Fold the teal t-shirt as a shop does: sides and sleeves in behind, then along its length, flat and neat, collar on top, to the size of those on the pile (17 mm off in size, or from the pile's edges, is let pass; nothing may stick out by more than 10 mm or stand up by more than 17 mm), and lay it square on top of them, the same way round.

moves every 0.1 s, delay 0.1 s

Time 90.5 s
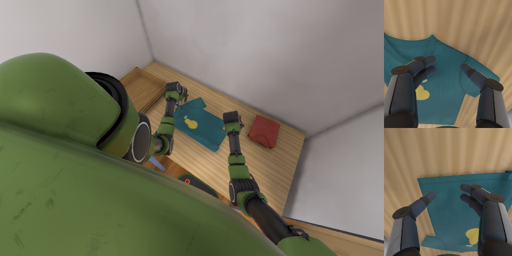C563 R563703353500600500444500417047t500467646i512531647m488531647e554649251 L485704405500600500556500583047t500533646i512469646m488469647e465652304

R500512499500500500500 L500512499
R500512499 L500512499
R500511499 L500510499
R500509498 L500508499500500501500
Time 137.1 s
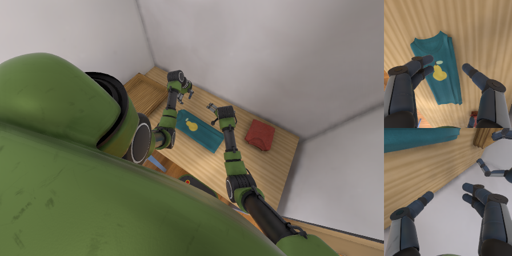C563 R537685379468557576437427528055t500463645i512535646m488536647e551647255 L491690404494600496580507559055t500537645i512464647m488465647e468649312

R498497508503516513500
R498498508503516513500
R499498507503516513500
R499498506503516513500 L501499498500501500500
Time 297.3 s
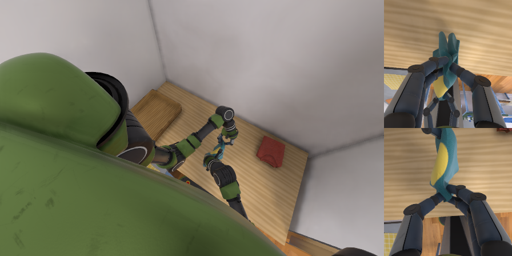C563 R534698297524591535583500444000t500489643i512505646m488502646e564652186 L552698323488598482583500444000t500509644i512493646m488492646e477655288

R500512500 L500512500501501500500
R503509505 L503510505
R506508510 L507507510
R508507512 L508506513
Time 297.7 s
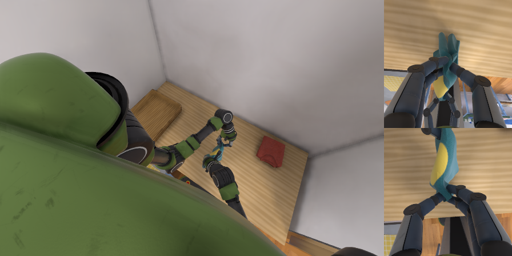C563 R534702297524591535583500444000t500489643i512505646m488502646e564652186 L552703323488598483583500444000t500509644i512493646m488492646e477655288

R508506514 L509505514500500499500
R508505514 L508506514
R508505514 L508505514
R509505514 L508505513
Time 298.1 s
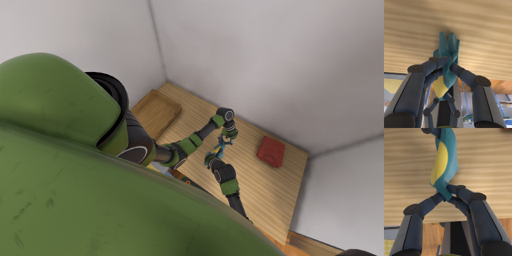C563 R537705301523591535583500444000t500489643i512505646m488502646e561653189 L555705328488598483583500444000t500509644i512493646m488492646e481654291

R509506513 L509505513
R509505513 L509505513
R508505513 L508505514
R508505512 L507505513
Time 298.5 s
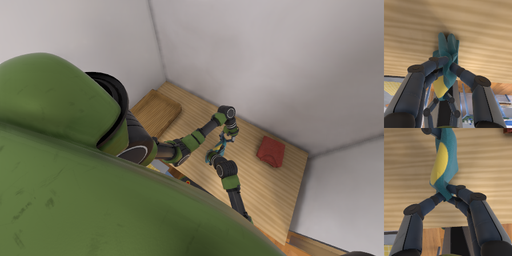C563 R540707306524591535583500444000t500489643i512505646m488502646e559654192 L558707333489598483583500444000t500509644i512493646m488492646e485652295

R506504511 L506504511
R504503508 L505503508
R502502504 L503501504
R501501502 L501500502
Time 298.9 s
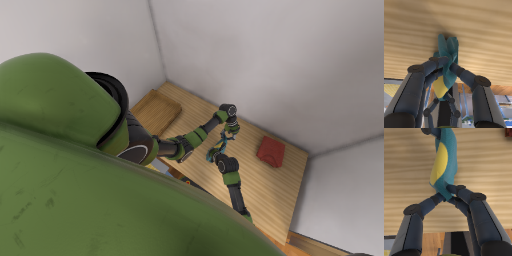C563 R542709310523591535583500444000t500489643i512505646m488502646e557655195 L560709337489598483583500444000t500509644i512493646m488492646e488650298

hold
R500499500
hold
hold
hold
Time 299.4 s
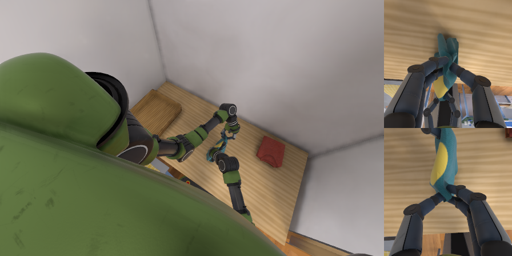C563 R543709311524591535583500444000t500489643i512505646m488502646e557655196 L561709337489598483583500444000t500509644i512493646m488492646e488650299

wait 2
R498500499
R497500500 L497500500
R493500500 L493500500
R489500501 L489501501
R486501502 L486501502
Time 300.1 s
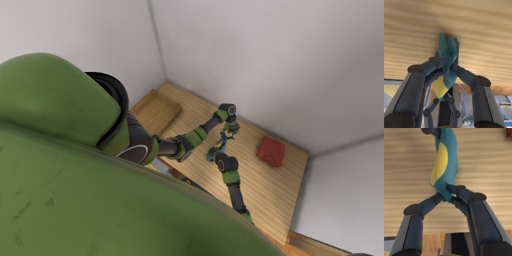C563 R542709311524591535583500444000t500489643i512505646m488502646e557655197 L560709338489598483583500444000t500509644i512493646m488492646e488650299

R484501502 L485501503
R484502503 L484501503
R484501502 L484501502
R484501503 L484501502500500501500
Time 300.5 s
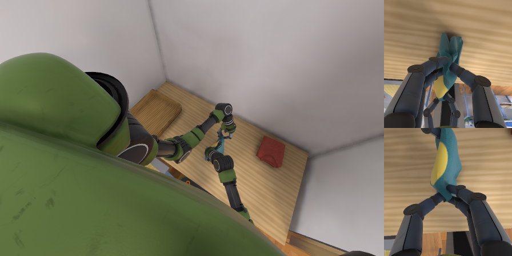C563 R537710312524591535583500444000t500489643i512505646m488502646e558656199 L555710339489598483583500444000t500509644i512493646m488492646e485651298

R484501502 L484501502
R484501502 L484501503
R484501502 L484501502
R485501502 L485501502
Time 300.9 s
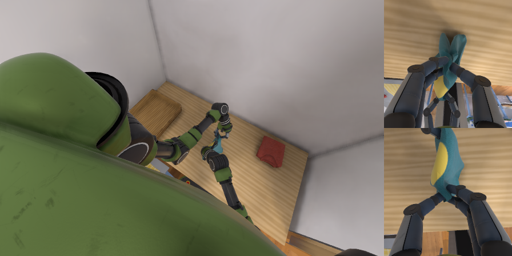C563 R531710314524591535583500444000t500489643i512505646m488502646e558656201 L549710340488598483583500444000t500509644i512493646m488492646e482652297

R486501502 L486501502
R489501502501500500500 L490501501
R493500501 L494501500
hold
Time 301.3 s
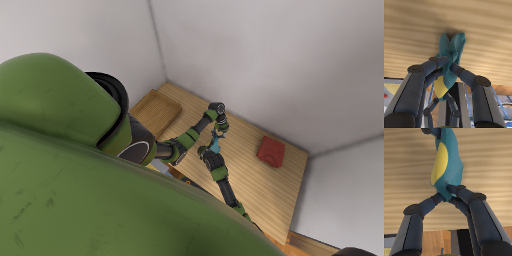C563 R527711315524591535583500444000t500489643i512505646m488502646e558656204 L545711341488598483583500444000t500509644i512493646m488492646e480653296

hold
L499499499
hold
hold
hold
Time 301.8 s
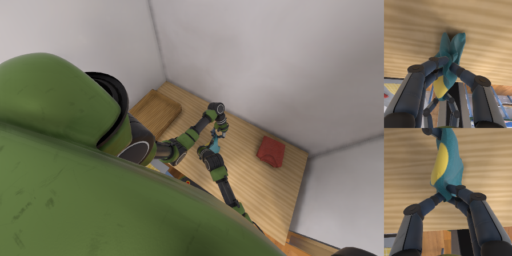C563 R527711315524590535583500444000t500489643i512505646m488502646e558656204 L545711341488598483583500444000t500509644i512493646m488492646e480653295

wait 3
R500500498 L500499498
R501500497 L501500497
R502500493 L502500493
R503501490 L504501490
R505501487 L505501487
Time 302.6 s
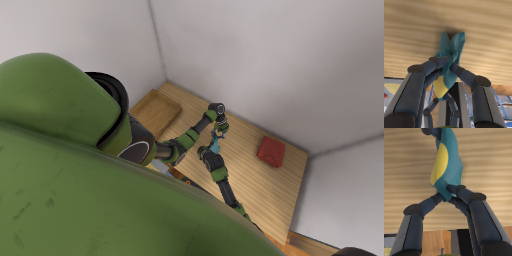C563 R527711314524590535583500444000t500489643i512505646m488502646e558656203 L545711340488598483583500444000t500509644i512493646m488492646e480653295

R505501485 L506501486
R506502485 L505501485
R506502485 L505501485
R506502485 L505502485
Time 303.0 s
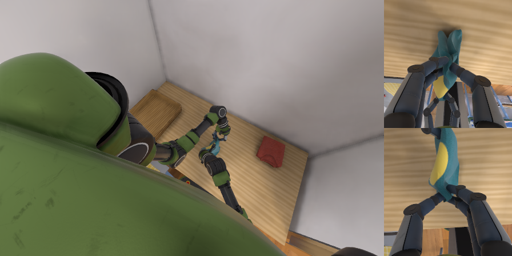C563 R529712309524590535583500444000t500489643i512505646m488502646e560656199 L547712335488598483583501444000t500509644i512493646m488492646e479654293

R505502485 L506502486
R505502485 L506502485499500499500
R505502485499500500500 L506501485
R505502486 L505501486
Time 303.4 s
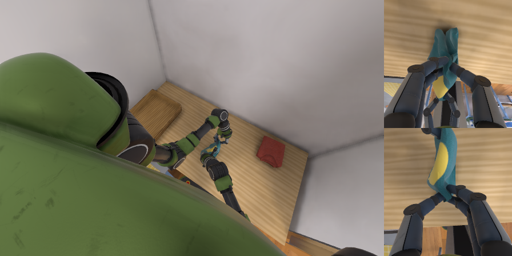C563 R531713304524590535583500444000t500489643i512505646m488502646e561655194 L549713330488598483583500444000t500509644i512493646m488492646e478654291

R505502487 L505501487
R504501490 L503501490
R502500493
L500500497
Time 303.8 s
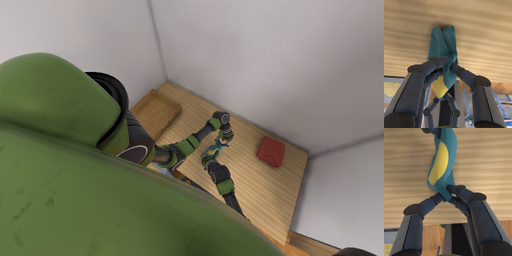C563 R533713300524591535583500444000t500489643i512505646m488502646e563654190 L551713327489598482583500444000t500509644i512493646m488492646e478655290

hold
hold
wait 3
R500499499 L500498499
R501497499 L500497499
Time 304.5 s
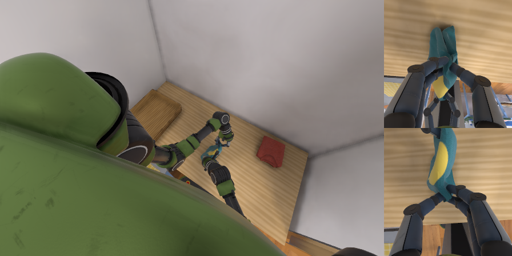C563 R533713300524591535583500444000t500489643i512505646m488502646e563653189 L551713326489598482583499444000t500509644i512493646m488492646e478655289

R502494499 L502494499
R503490499 L503490499
R505485499 L506485499501501500500
R507480499 L507480499
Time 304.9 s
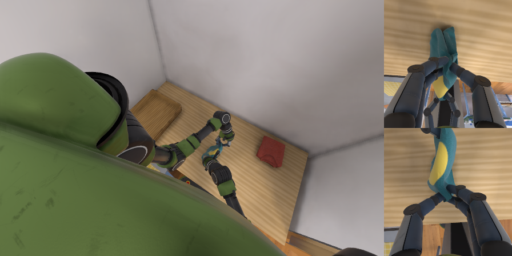C563 R534711300524591535583500444000t500489643i512505646m488502646e563653189 L552711326489598482583499444000t500509644i512493646m488492646e478655289

R509475499 L510475498
R511471499 L511471498
R513469498501501499500 L513469498
R515471497 L515471497
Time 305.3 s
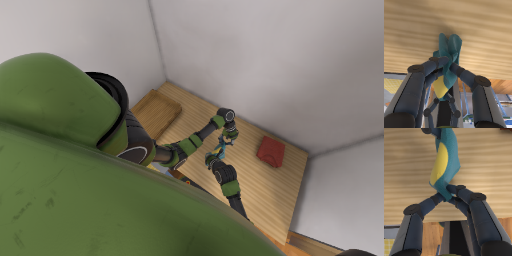C563 R537703300523591535583500444000t500489643i512505646m488502646e562653187 L555703326489598483582500443000t500509644i512493646m488492646e480654290

R519478493 L519478492
R524486489499500500500 L524487488
R528493485 L528494485
R530497483 L530497483
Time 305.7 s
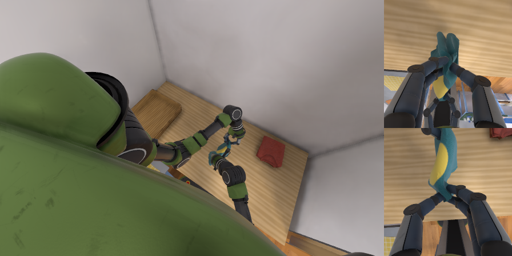C563 R545696297524591535583500444000t500489643i512505646m488502646e560652183 L563696323488598483582500443000t500509644i512493646m488492646e485653292

R530499483499500501500 L530498482
R530499482 L530498482
R530499483 L530498483
R530499482499501500500 L530499483
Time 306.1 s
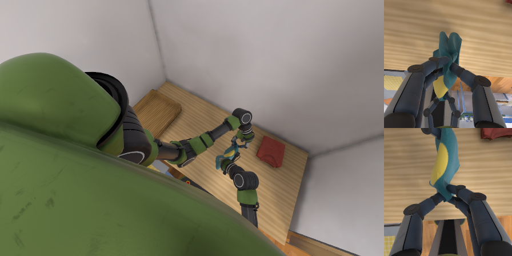C563 R555695291523591534583500444000t500489643i512505646m488502646e552649177 L573695317488598483582500443000t500509644i512493646m488492646e491651293

R530499483 L530499483
R530498483499501500500 L530499482
R530498483499500500500 L530498482
R530499482 L530498482
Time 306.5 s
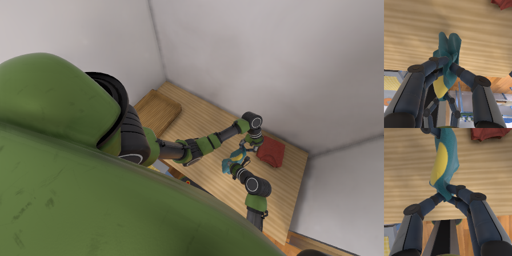C563 R566695285522592533582500443000t500489643i512505646m488502646e542647175 L584695311488598483582500443000t500509644i512493646m488492646e498648294

R530499482499500500500 L530498483
R530499482 L530499483
R530499483499500501500 L529499483
R529502483 L528502483
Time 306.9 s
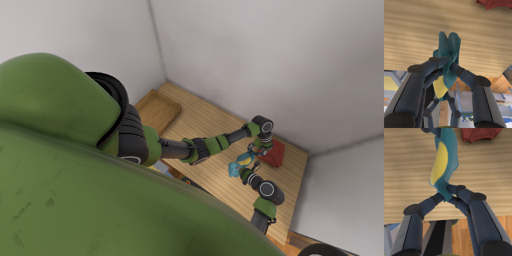C563 R577695279522592532583500444000t500489643i512505646m488502646e531647180 L595695305488598483582500443000t500509644i512493646m488492646e506644293

R526508484499500500500 L525507484
R521515486 L521514486
R511521492 L512521491
R501526498499501499500 L501526498
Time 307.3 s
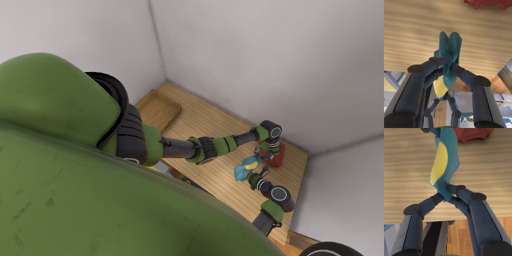C563 R586698274521592532583500444000t500489643i512505646m488502646e525648188 L604698300488598483582500443000t500509644i512493646m488492646e513640293

R489525506498502497500 L489525506499499497500
R481523511497503495500 L480523512497498495500
R476520515496503494500 L475520515496498493500
R474518515496503495500 L475518516496499493500
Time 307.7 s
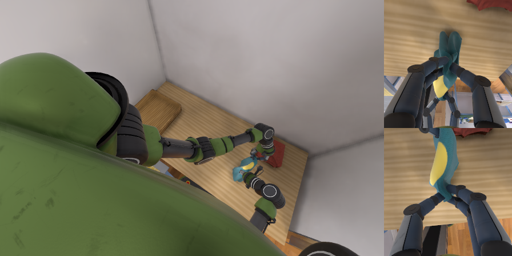C563 R583707276525592529581496442000t500489643i512505646m488502646e526648185 L601707302491598481583497444000t500509644i512493646m488492646e511641293

R476515515497502495500 L477516515497499494500
R479513513498502496500 L479514513497499496500
R483510511499501497500 L483511510498499497500
R487508508499501498500 L487508508
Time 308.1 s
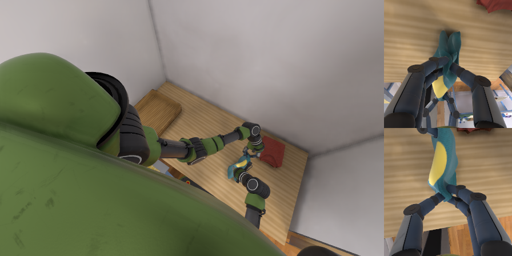C563 R576712281531592524579488440000t500489643i512505646m488502646e537648179 L594713307498597477583489446000t500509644i512493646m488492646e503645294

R491505504 L492504504499500498500
R495502502 L494502502
hold
hold
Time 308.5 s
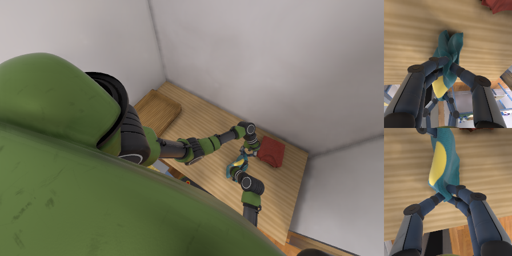C563 R573714283533592523579487440000t500489643i512505646m488502646e542649178 L591715309500597476583487446000t500509644i512493646m488492646e500647294

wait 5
R498500500 L498500500
R496501501 L497501501
R493503503499500499500 L494503504500500499500
R489505506498501499500 L490504506499499498500
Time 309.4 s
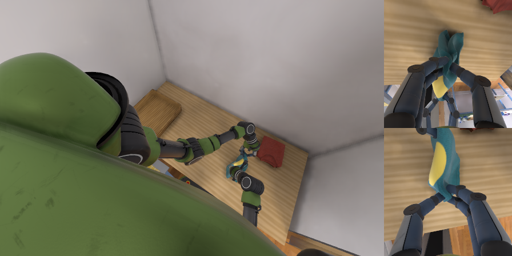C563 R573715283533592523579487440000t500489643i512505646m488502646e542649178 L591715309500597476583487446000t500509644i512493646m488492646e500647295

R485507509497501499500 L485507509499499497500
R481509511496501499500 L482509512499499496500
R478511513496501499500 L479511514499499496500
R477512514495501499500 L478512515499499496500
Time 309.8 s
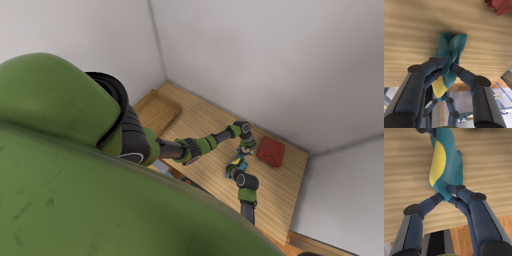C563 R569717286534592520578484440000t500489643i512505646m488503646e547650180 L587717312503597475583484447000t500509644i512493646m488492646e496649295

R477513514495501498500 L477513514498499496500
R478513514495502498500 L478513514499499496500
R479515513496502499500 L479515513499500495500
R480517511496501499500 L481517512500500495500
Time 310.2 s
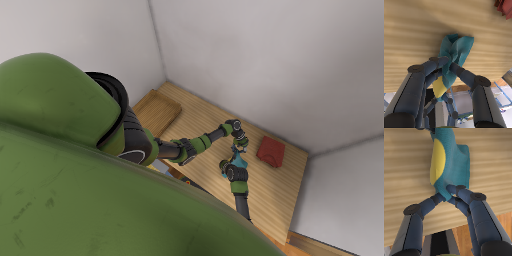C563 R561722291536592513577479439000t500489643i512505646m488503646e554653187 L580722317508596473583479449000t500509644i512493646m488493646e491650295

R482519510495501499500 L482519512500500495500
R483520510495501499500 L484520510500499496500
R484521509495501500500 L484522510500499496500
R484522509495501500500 L485523509500499496500
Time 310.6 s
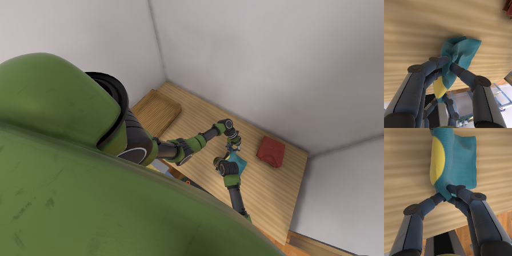C563 R555728295538592507575474440000t500489643i512505646m488503646e556655196 L574728322514595473582474449000t500509644i512493646m488493646e487651295

R485523508495501500500 L486524509501500495500
R486524507495501500500 L487524508501500495500
R489525506495501500500 L489524507501500496500
R491524505495500501500 L490524505501499497500
